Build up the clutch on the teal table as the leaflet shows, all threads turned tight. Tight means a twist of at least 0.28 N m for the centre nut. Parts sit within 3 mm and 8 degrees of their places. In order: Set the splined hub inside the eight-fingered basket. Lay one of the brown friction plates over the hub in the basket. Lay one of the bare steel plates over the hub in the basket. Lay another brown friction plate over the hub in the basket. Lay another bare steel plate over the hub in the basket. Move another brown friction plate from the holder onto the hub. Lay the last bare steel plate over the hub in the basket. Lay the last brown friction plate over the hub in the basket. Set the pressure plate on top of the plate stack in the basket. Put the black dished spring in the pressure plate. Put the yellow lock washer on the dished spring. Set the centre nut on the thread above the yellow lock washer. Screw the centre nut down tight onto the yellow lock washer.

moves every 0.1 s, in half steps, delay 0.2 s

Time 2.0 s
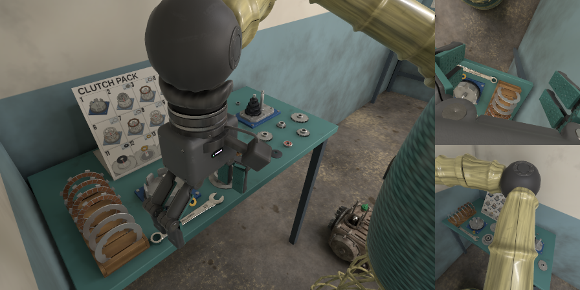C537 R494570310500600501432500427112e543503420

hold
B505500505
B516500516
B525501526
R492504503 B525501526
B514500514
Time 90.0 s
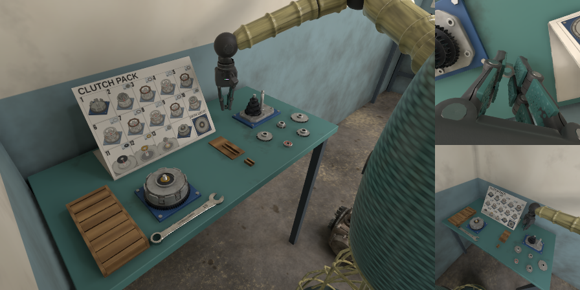C537 R505622484500600501401500484015e618526500

R448490383498422501500e423500479
R451490384498422501500e421500476
R448490383500420500500e419502472
R447492381500422500500e412502465
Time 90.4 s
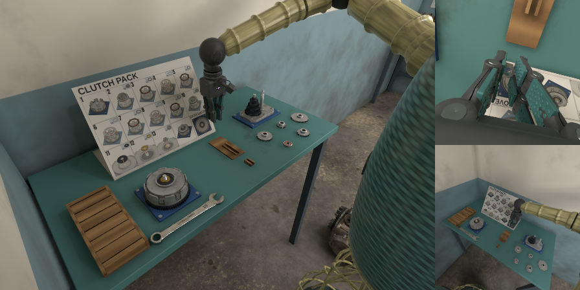C537 R492620454500600500432500427015e597525494

R446492380498424501500
R448492379498428501500
R448494379498434501500
R446494380498446501500
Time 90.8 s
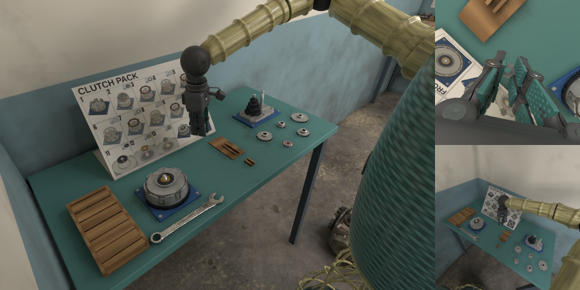C537 R482618431500600500478500402015e582525488

R448496379498458501500
R448496379500476500500
R450498386
R460502411
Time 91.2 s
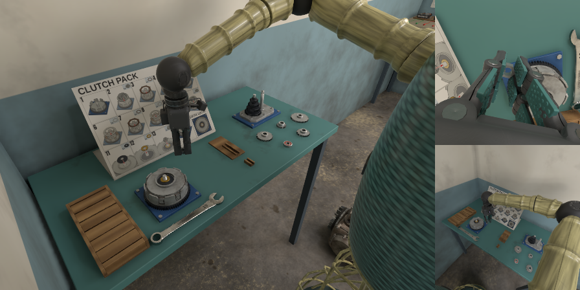C537 R470617404500600500521500402015e561526476

R474504440499502503500
R489502473
hold
hold
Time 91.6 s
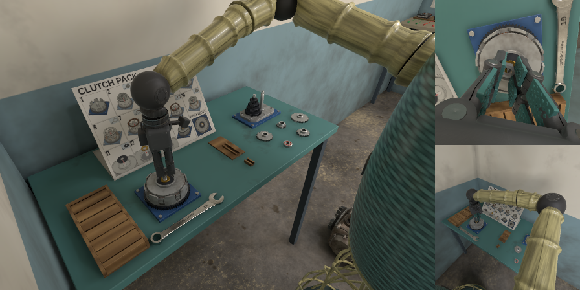C537 R461617383500600501524501403015e546527462

hold
hold
hold
R501500502
hold
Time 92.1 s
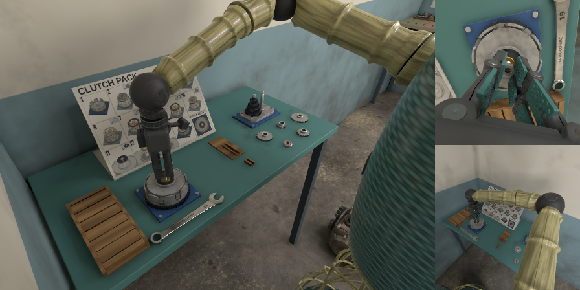C537 R461617383500600500523500403015e546527462

hold
R500500500
hold
R500504500
R499510498501500497500
R499514498
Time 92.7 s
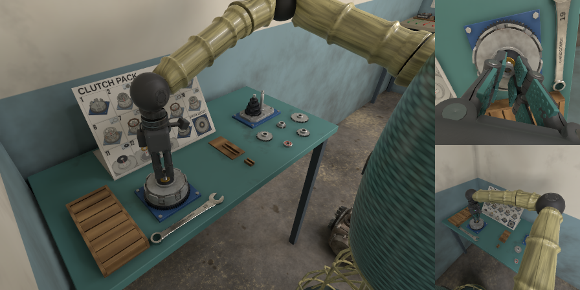C537 R461617384500600500523500403015e546527462

R499514498
R500514500
hold
hold
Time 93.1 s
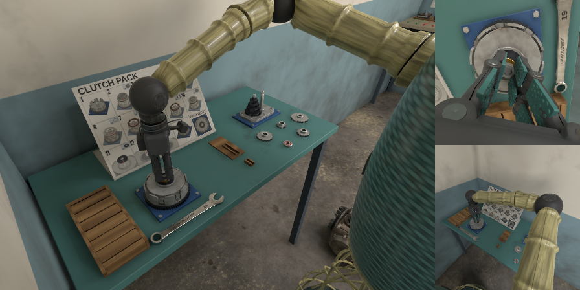C537 R461620383501600500523500403015e545528462

R501502502500534500500
R501502502501568502500
R501502502501586502500
R499502503500598500500
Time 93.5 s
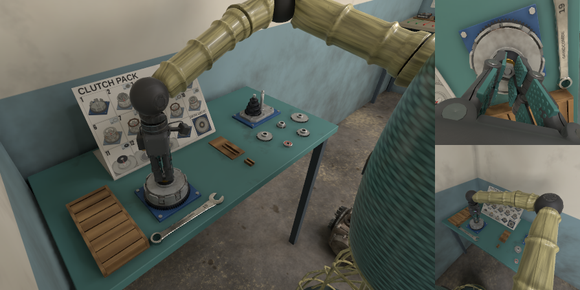C537 R461620383500600500506500400015e545528462

R499502503500602500500
R499502503502602499500
R499502503502604499500
R499502503502604499500
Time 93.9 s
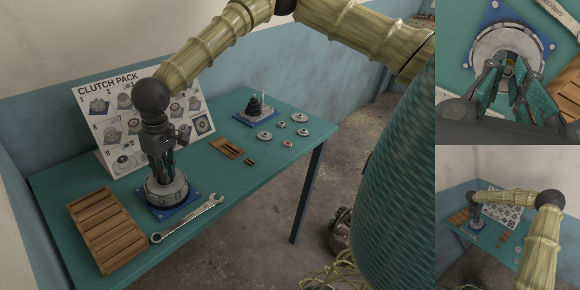C537 R461620383500600500431500428015e545522459

R499502503502604499500
R499502503502606499500
R499502503501608497500
R499502503501608497500e495460472
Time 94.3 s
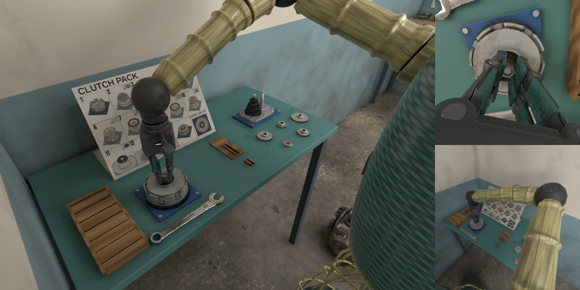C537 R461620383499600500401499488015e545517457

R499502503502608499500
R499502503502608499500
R499502503502608499500
R499502503502608499500e495452457
